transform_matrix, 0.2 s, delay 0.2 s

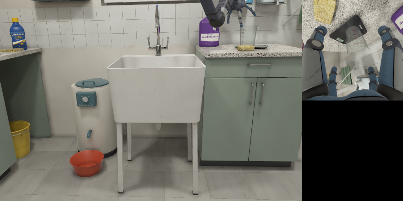R 282 -453 1115, 31 -51 -80, 74 -39 54, 150, tips 0 -86 147, 86 0 146, 0 86 147, -86 0 147. Base. Camera -1300 563 1097, 93 -22 -30, -24 -97 -2
matrix: 0.590 0.744 0.314 0.282 0.766 -0.392 -0.510 -0.453 -0.256 0.542 -0.801 1.115; gripper: 0.150; thumb: 0.000 -0.086 0.147; index: 0.086 0.000 0.146; middle: 0.000 0.086 0.147; ring: -0.086 0.000 0.147
base: 0.000 0.000 0.000

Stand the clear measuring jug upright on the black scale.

done
